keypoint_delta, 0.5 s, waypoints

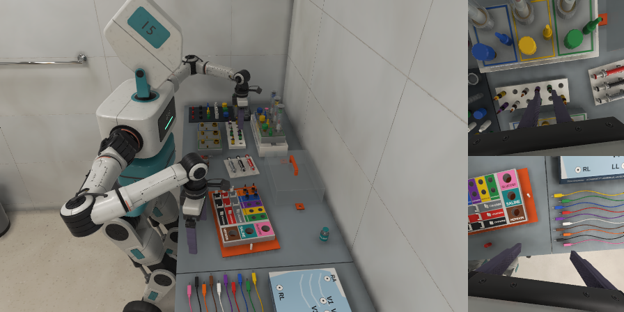R -95 826 750, 0 100 0, -13 0 -99, 128. L 51 899 1546, 0 100 0, 10 0 -99, 29. Base. Camera 994, 1 58 82, 100 -2 0

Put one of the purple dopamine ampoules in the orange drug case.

L498502528500500501501499501
